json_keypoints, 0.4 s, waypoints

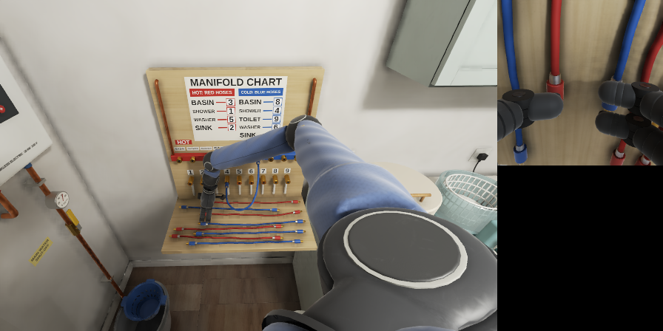R 820 -521 36, 16 13 -98, -70 71 -3, 29, tips 0 -27 159, 15 25 160, -15 25 160. Base. Head -48 37. Camera 116 -75 967, 53 -59 -60, -74 -67 0
{"arm": {"points": [800.2, -536.0, 153.2, 837.2, -538.2, 36.5, 802.5, -503.2, 35.2], "thumb": [0.0, -26.6, 158.8], "index": [15.2, 25.0, 160.1], "middle": [-15.2, 25.4, 160.0]}, "base": [0.0, 0.0, 0.000], "head": [-0.840, 0.640]}

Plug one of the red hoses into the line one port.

{"arm": {"points": [819.4, -556.0, 154.0, 857.1, -559.4, 37.4, 822.1, -523.8, 35.8], "thumb": [0.0, -26.9, 158.1], "index": [15.2, 24.9, 160.1], "middle": [-15.2, 25.5, 160.1]}, "base": [-0.1, 0.2, 0.000], "head": [-0.833, 0.641]}
